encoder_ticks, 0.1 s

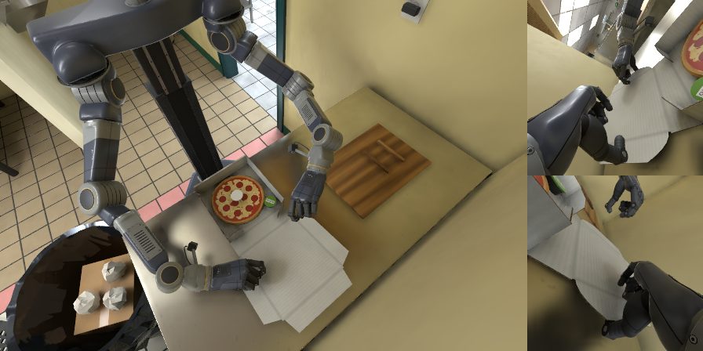R joints 33 59 -71 42 128 -48 -112, 694 -148 915, 52 31 -79, 18 87 46, 29, tips 16 16 107, 16 78 108, 6 43 74, -10 40 66, -22 39 60. L joints 33 56 -61 68 91 -50 -73, 648 71 988, 46 -26 -85, -18 91 -37, 30, tips 15 -15 109, 16 -77 108, 6 -43 74, -10 -40 66, -22 -39 59. Torso joints 622. Base. Camera 805 -145 1666, -44 26 -86, 59 80 -6
2429,2723,1237,2523,3506,1504,773,29,16,16,107,16,78,108,6,43,74,-10,40,66,-22,39,60,2424,2690,1348,2819,3078,1482,1214,30,15,-15,109,16,-77,108,6,-43,74,-10,-40,66,-22,-39,59,622,0,0,2048

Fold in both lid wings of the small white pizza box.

2427,2723,1237,2525,3504,1506,776,29,16,17,107,16,78,107,6,43,74,-10,40,66,-22,39,60,2405,2664,1420,2707,3166,1467,1030,24,16,-21,107,17,-73,107,6,-43,72,-10,-40,64,-21,-39,59,622,0,0,2048
